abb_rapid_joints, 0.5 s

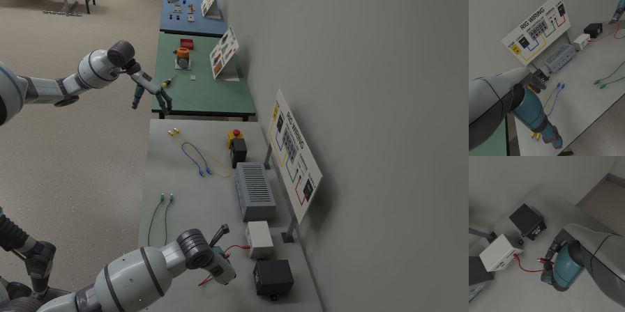R joints 76 23 -49 75 50 -74 97, 901 -35 922, 2 73 -69, 63 -55 -56, 0, tips 24 44 133, 27 68 136, 9 56 78. L joints 11 56 40 129 65 -95 14, 490 524 1106, 0 0 -100, -100 0 0, 119, tips 21 14 152, 30 -130 154, 6 -130 154. Torso joints 493. Base. Camera 858 -610 1885, 2 76 -65, 99 9 14
T_ROB_R: MoveAbsJ [75.9,23.0,-49.2,74.9,49.9,-74.3,97.0], vmax, fine, tool0;
T_ROB_R: g_MoveTo 0.0;
T_ROB_R: Set_thumb [23.8,44.1,133.5];
T_ROB_R: Set_index [27.3,68.5,136.0];
T_ROB_R: Set_middle [8.9,56.1,78.3];
T_ROB_L: MoveAbsJ [11.3,55.7,39.7,129.0,64.6,-94.8,13.9], vmax, fine, tool0;
T_ROB_L: g_MoveTo 119.0;
T_ROB_L: Set_thumb [21.4,13.5,151.9];
T_ROB_L: Set_index [29.9,-129.6,153.6];
T_ROB_L: Set_middle [5.7,-130.1,154.5];
Set_torso [492.8];
Set_base [0.0,0.0,0.0];

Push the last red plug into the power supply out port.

T_ROB_R: MoveAbsJ [77.3,16.2,-45.2,57.8,50.3,-73.6,106.9], vmax, fine, tool0;
T_ROB_R: Set_thumb [26.0,60.2,124.9];
T_ROB_R: Set_index [30.2,52.9,126.5];
T_ROB_R: Set_middle [8.9,56.2,78.4];
